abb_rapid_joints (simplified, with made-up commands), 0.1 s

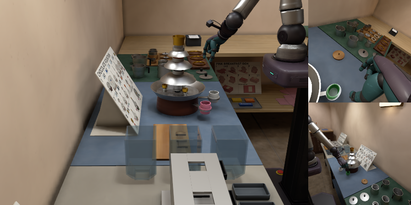R joints 61 13 46 138 87 -32 -35, 388 -170 200, 25 6 -97, 24 -97 0, 40, tips 15 9 124, 15 84 125, 6 44 74, -10 40 66, -21 39 59. Torso joints 689. Base. Camera 685 1435 642, -2 -92 -39, -100 2 -1
MoveAbsJ [61.3,12.8,45.8,138.0,87.1,-32.2,-34.6], v10, fine, tool0;
g_MoveTo 39.6;
Set_thumb [15.0,9.2,124.4];
Set_index [15.0,84.0,125.2];
Set_middle [6.3,43.6,74.2];
Set_ring [-9.6,40.5,66.4];
Set_little [-21.4,39.3,59.5];
Set_torso [688.7];
Set_base [0.0,0.0,0.0];

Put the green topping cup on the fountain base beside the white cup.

Stop;
